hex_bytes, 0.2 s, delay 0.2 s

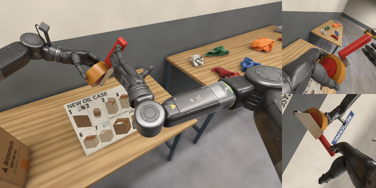R -22 224 394, 30 -8 95, -93 -25 28, 96, tips 15 -12 123, 21 106 124, 4 106 126, -13 106 122, -28 104 102. L -186 301 458, 72 53 -44, -47 -9 -88, 96, tips 15 13 122, 20 -107 124, 4 -103 126, -13 -101 122, -28 -98 105. Base. Head 0 43. Camera 1485, 0 69 72, 100 0 0

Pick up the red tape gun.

8098147F480080080000480080080080080080080080080080080080080080080086774F9AD7788BE8DD154800800800800800800800800800800800800800800800800800800800800
